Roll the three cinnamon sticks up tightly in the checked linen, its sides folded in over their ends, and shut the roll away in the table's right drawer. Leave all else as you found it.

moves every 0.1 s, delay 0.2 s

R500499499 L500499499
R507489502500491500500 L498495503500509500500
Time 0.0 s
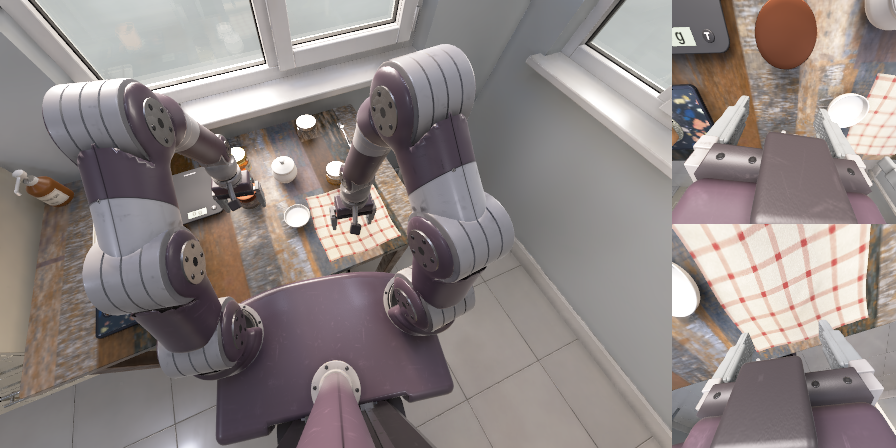C564 R510669329500600499598500519093e521546306 L431662342500600500598500518094e438550299

R518473506500477500500 L493488510500523500500
R526466509500469500500 L490485514500532500500
R529469510500467500500 L489486515500534500500
R531477511500465499500 L488490517500535500500
R532487512501465499500 L488495517500535500500
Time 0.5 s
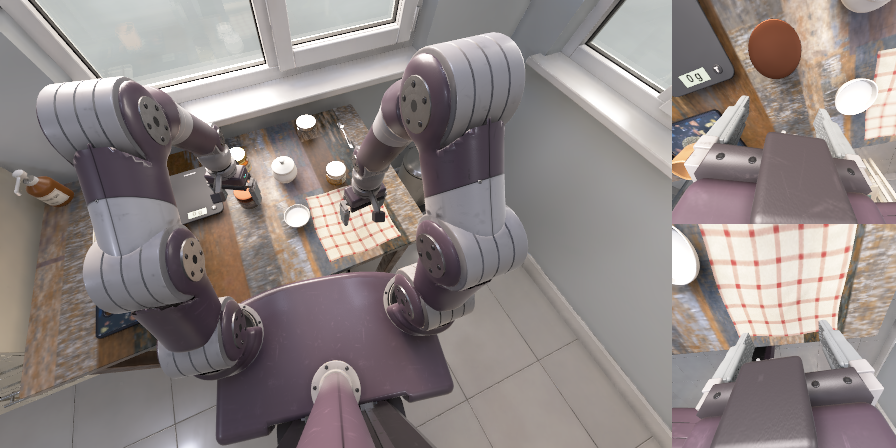C564 R518658332500600499586501551093e528541301 L427658346500600500598500483094e437550299

R534494513501465499500 L487498518501534500500
R535497512500465499500 L487499519501534500500
R535499512500466499500 L487499519501534500500
R535500512501466499500 L486499518502534501500
R536500513501465498500 L486499518503534502500
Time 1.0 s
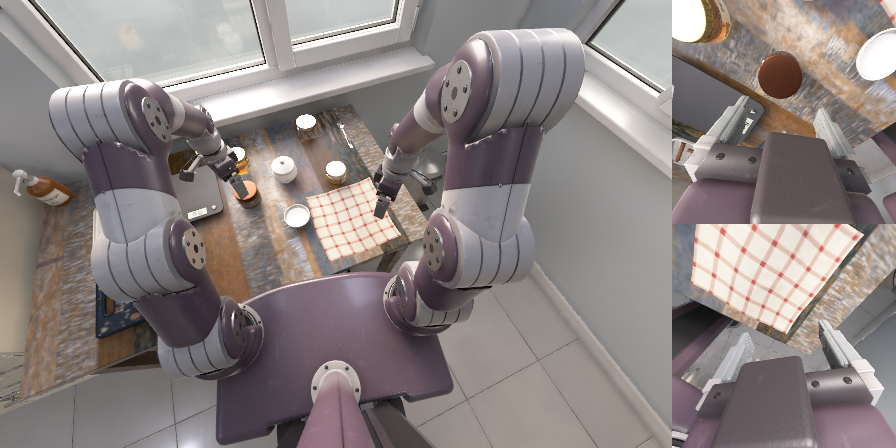C564 R537653340499600499531501595093e539539299 L420656358501600500563500422094e433555305

R535499513501465498500 L487499518504534502500
R526499509500474499500 L490499513503525502500
R512499503500488499500 L495499505502511501500
hold
hold
